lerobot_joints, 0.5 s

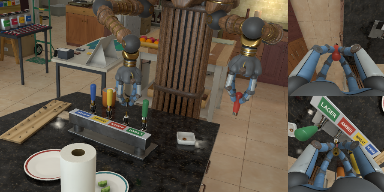R joints 11 97 -107 69 -77 77 -25, 795 29 211, 0 0 -100, -17 -99 0, 25, tips 0 -22 178, 22 0 178, -1 23 179, -23 0 179. L joints 53 92 -77 65 86 -102 150, 795 528 360, 0 0 -100, 74 -67 0, 23, tips 0 22 178, 21 1 179, 0 -21 178, -21 0 179. Torso joints 481. Base. Camera 2074 653 860, -85 -36 -40, -42 90 8
{"right_j1.pos": 10.7, "right_j2.pos": 97.1, "right_j3.pos": -107.0, "right_j4.pos": 68.9, "right_j5.pos": -77.3, "right_j6.pos": 76.7, "right_j7.pos": -24.6, "right_grip.pos": 13, "right_thumb_x.pos": 0.0, "right_thumb_y.pos": -21.6, "right_thumb_z.pos": 178.4, "right_index_x.pos": 22.2, "right_index_y.pos": 0.2, "right_index_z.pos": 178.4, "right_middle_x.pos": -0.7, "right_middle_y.pos": 23.0, "right_middle_z.pos": 178.7, "right_ring_x.pos": -22.5, "right_ring_y.pos": -0.3, "right_ring_z.pos": 179.0, "left_j1.pos": 52.7, "left_j2.pos": 91.7, "left_j3.pos": -76.9, "left_j4.pos": 65.4, "left_j5.pos": 85.9, "left_j6.pos": -102.2, "left_j7.pos": 150.0, "left_grip.pos": 12, "left_thumb_x.pos": 0.0, "left_thumb_y.pos": 21.5, "left_thumb_z.pos": 178.4, "left_index_x.pos": 21.3, "left_index_y.pos": 1.1, "left_index_z.pos": 178.7, "left_middle_x.pos": 0.1, "left_middle_y.pos": -20.6, "left_middle_z.pos": 178.4, "left_ring_x.pos": -21.4, "left_ring_y.pos": 0.0, "left_ring_z.pos": 178.5, "t1.pos": 481.0, "forward.pos": 0.0, "left.pos": 0.0, "turn_left.pos": 0.0}

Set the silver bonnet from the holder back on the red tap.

{"right_j1.pos": 10.3, "right_j2.pos": 95.3, "right_j3.pos": -108.0, "right_j4.pos": 68.0, "right_j5.pos": -78.4, "right_j6.pos": 75.2, "right_j7.pos": -25.0, "right_grip.pos": 5, "right_thumb_x.pos": 0.0, "right_thumb_y.pos": -9.5, "right_thumb_z.pos": 171.7, "right_index_x.pos": 5.0, "right_index_y.pos": 0.0, "right_index_z.pos": 169.0, "right_middle_x.pos": -1.4, "right_middle_y.pos": 4.6, "right_middle_z.pos": 169.2, "right_ring_x.pos": -4.1, "right_ring_y.pos": 0.0, "right_ring_z.pos": 168.9, "left_j1.pos": 52.7, "left_j2.pos": 91.7, "left_j3.pos": -76.9, "left_j4.pos": 65.4, "left_j5.pos": 85.9, "left_j6.pos": -102.2, "left_j7.pos": 150.0, "left_grip.pos": 4, "left_thumb_x.pos": -1.0, "left_thumb_y.pos": 12.5, "left_thumb_z.pos": 174.3, "left_index_x.pos": 11.3, "left_index_y.pos": -0.7, "left_index_z.pos": 173.7, "left_middle_x.pos": 0.2, "left_middle_y.pos": -6.3, "left_middle_z.pos": 170.3, "left_ring_x.pos": -12.1, "left_ring_y.pos": 0.1, "left_ring_z.pos": 174.4, "t1.pos": 481.0, "forward.pos": -0.1, "left.pos": -0.1, "turn_left.pos": 0.0}
